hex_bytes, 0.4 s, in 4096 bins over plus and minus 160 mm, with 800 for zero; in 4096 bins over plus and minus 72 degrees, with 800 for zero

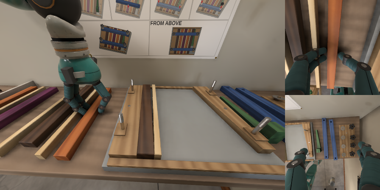R 399 -44 181, 1 97 26, 100 0 -5, 126, tips 0 -75 146, 12 74 147, -12 74 147. L -148 188 216, -3 100 1, 100 3 -4, 30, tips 0 24 146, 12 -23 147, -12 -23 147. Base. Head 9 33. Camera 211, 0 55 84, 100 0 0

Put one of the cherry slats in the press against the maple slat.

800800800800800800000800800800800800800800800800800800800800800800F0E8007C77F48008628018008357F4800800800800800
